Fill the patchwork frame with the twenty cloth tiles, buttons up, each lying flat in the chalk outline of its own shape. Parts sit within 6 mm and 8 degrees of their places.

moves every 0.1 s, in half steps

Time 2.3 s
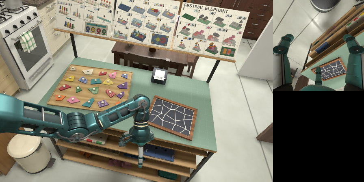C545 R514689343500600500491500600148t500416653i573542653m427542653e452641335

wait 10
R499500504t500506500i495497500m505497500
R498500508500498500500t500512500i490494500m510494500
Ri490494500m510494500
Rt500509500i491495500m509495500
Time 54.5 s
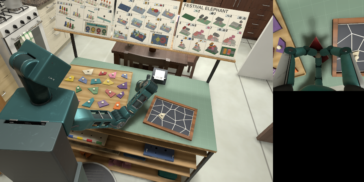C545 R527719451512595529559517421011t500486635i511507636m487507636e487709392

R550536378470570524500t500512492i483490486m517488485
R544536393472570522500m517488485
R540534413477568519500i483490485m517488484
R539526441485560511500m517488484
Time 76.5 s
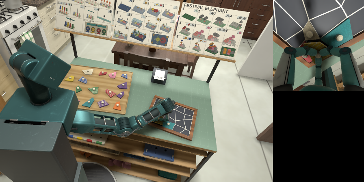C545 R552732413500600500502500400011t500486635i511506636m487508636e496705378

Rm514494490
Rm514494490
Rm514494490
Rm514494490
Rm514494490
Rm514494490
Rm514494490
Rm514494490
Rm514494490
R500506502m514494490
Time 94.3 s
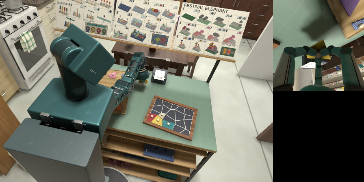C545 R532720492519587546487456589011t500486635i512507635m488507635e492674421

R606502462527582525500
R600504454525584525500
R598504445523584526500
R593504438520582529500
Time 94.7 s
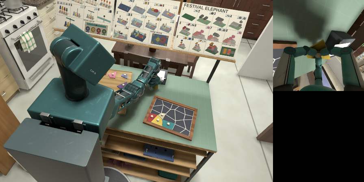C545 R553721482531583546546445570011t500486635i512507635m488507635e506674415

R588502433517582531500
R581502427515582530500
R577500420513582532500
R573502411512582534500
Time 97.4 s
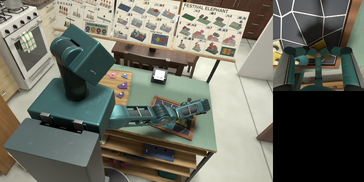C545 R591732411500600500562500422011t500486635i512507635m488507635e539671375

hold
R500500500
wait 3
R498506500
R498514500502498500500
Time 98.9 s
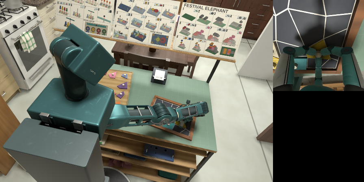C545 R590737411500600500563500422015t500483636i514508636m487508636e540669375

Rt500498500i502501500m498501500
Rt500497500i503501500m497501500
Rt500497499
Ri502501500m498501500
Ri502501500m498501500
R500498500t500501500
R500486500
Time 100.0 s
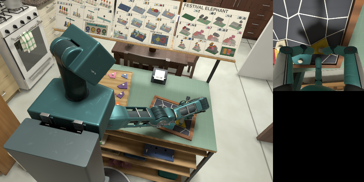C545 R588729414500600501563500422028t500478636i519511636m481511636e538674376

R437464573503506495500
R418474591
R406484599502502499500
R397494596
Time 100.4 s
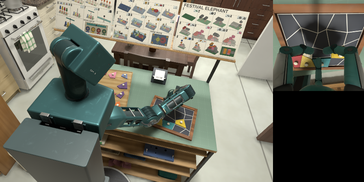C545 R573725430503600502561500421028t500478636i519511636m480511636e527686383

R390500589499498504500
R386502581497496505500
R384502581497494505500
R384502581497496503500
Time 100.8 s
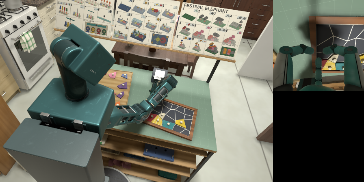C545 R547725449500600500563500422028t500477636i519511636m480511636e515692393

R387500586
R389500586
R391500587
R391500587
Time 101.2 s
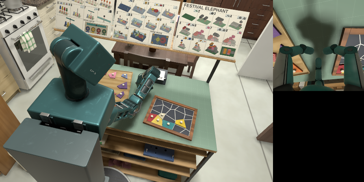C545 R527725465500600499563499422028t500477636i519511636m480511636e503693402

R390502589
R390506589
R393512585
R406518576
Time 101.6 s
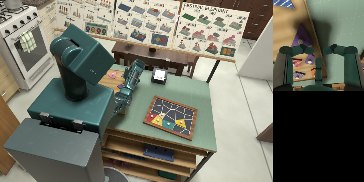C545 R504726483500600499563499422028t500477636i519511636m480511636e491690412

R425524562
R451524542
R474522524
R489514510
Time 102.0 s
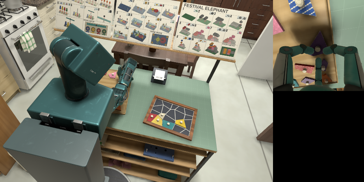C545 R492732493500600499563499422028t500477636i519511636m480511636e485686417

hold
R500500500
hold
hold
R502516500
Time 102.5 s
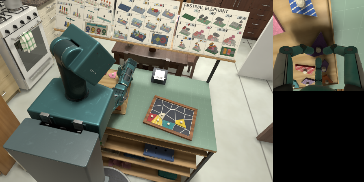C545 R492732493500600500563500422028t500477636i519511636m480511636e485686417

R502530500
R502532500
R500520500t500503500i498499500m502499500
R500510500t500505500i496498500m504498500
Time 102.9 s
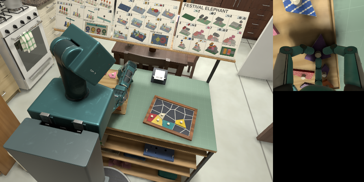C545 R492737493500600500563500422027t500479636i519511636m481511636e485687417

Rt500505500
Rt500504500i496498500m504498500
Rt500503500i496498500m504498500
Rt500503500i496498500m504498500
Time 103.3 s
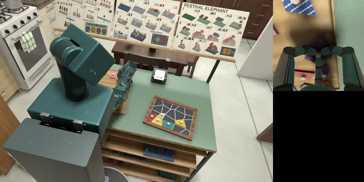C545 R492737493500600500563500422018t500483636i515508636m485509636e485687416

Rt500504500i496498500m504498500
Rt500499500i496498500m499500500
Rt500502498i497498498m503498498
Rt500507494i490494492m511494492
Rt500511493i488493489m515491489
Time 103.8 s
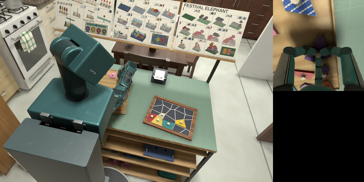C545 R492737493500600500563500422014t500484636i512507636m486508636e485687416

Rm514492490
R500496500i489493491
R500478500t500508495
R502460499500496500500
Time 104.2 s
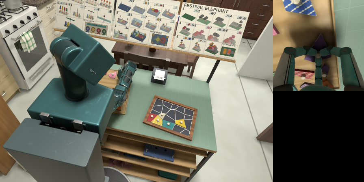C545 R492737493500600500563500422011t500486635i511506635m487507636e485687417

R519454488500476500500
R537460474500452500500
R557466460500428498500t500509494i488493490
R570472455500414498500t500510493i486492489m515491488
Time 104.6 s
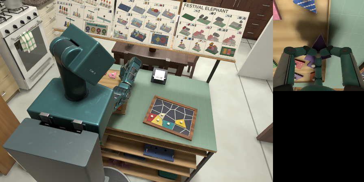C545 R499728488501600500583499445011t500486635i511506635m487507636e490682418

R583478464505412495500t500512492i484491487m517490486
R588484478511414488500i484491486m518489485
R594488494518420478500m518489485
R597488507524424469500m518489485
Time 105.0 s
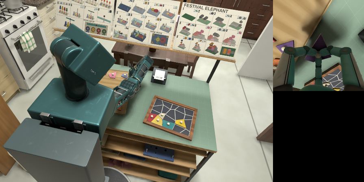C545 R517724484507599511600493502011t500486635i511506635m487507636e500671419

R598488511526424461500
R595490508521422456500
R586492500513418456500
R578494492504418458500
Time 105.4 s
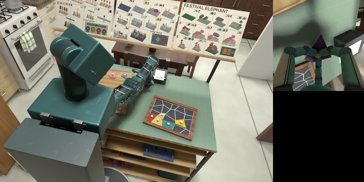C545 R537722486522592534578463550011t500486635i511506635m487507636e505668418

R569498480493416461500
R563500470484416463500
R555500458475416469500
R550502446467416474500
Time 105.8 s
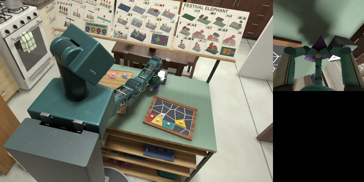C545 R550722480522590539526456586011t500486635i511506635m487507636e507668417

R545502435460418480500
R541506424456422487500
R539506417457426492500
R534508409460428496500
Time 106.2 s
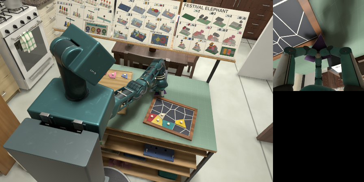C545 R559723464513597522470483594011t500486635i511506635m487507636e509671414

R527508404465428502500
R524510401468428507500
R531512407475424508500
R541514415482418508500
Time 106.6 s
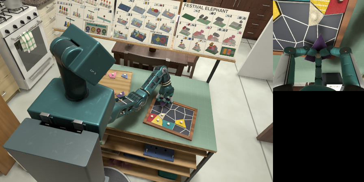C545 R564724446504600505432499574011t500486635i511506635m487507636e510684405

R552516430489418503500
R554520445496422501500
R549520460500432500500
R536520470500448498500
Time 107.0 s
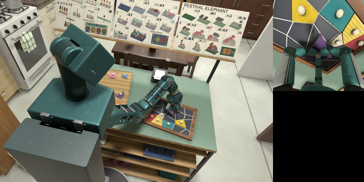C545 R575728432499600500402499521011t500486635i511506635m487507636e513693394

R521520482500470498500
R508520494
R500514500500498500500t500509495i487493490m513491489
Rt500508496i488493491m512492491
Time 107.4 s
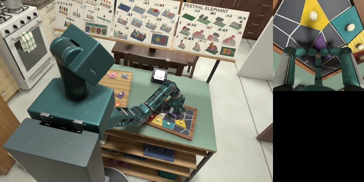C545 R578732430500600500400500507011t500486635i511506635m487507636e513696390

Rm512492490
Rt500508495m512492490
hold
hold
hold
